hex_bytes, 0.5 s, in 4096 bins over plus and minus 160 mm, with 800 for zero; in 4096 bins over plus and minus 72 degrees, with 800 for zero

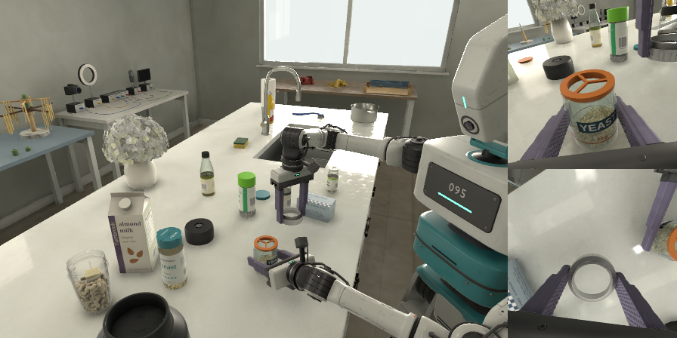R 111 586 940, 0 100 0, -87 0 -50, 75. L 19 649 815, -48 34 81, 86 0 51, 70. Base. Camera 686, -1 41 91, 100 1 0

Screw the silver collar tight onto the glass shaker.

8D998B71C7FB8015B57CE80080080080080080084D800800800
